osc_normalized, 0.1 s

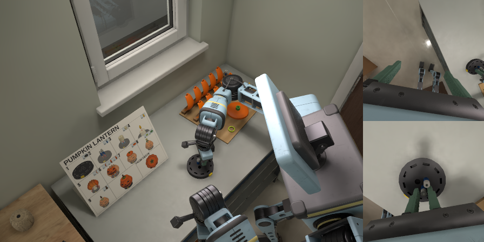R 439 -243 51, -1 0 -100, 20 -98 0, 21. L 494 179 307, 0 0 -100, 0 -100 0, 110. Base. Camera 574 527 1262, -3 -64 -77, -100 5 -1

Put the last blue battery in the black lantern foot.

[-0.001, -0.003, 0.045, 0.000, 0.000, -0.007, 0.50, 0.000, 0.000, 0.000, 0.000, 0.000, 0.000, -1.00, 0.000, 0.000, 0.000]
